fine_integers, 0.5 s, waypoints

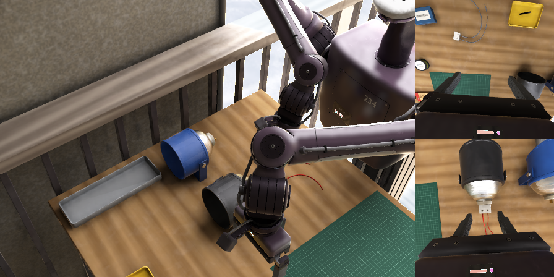R 347 -68 123, 34 1 -94, 4 -100 0, 58. L 575 168 237, 0 0 -100, 0 -100 0, 110. Base. Camera 921 504 1100, -38 -56 -74, -83 56 0
34686,-6800,12325,-30856,-649,-5430,5835,57475,16797,23663,-31414,9,26,11000,0,0,0

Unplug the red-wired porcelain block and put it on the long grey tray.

35999,-6799,7573,-30860,-651,-5430,5835,57481,16811,23657,-31408,9,33,11000,-7,-2,2
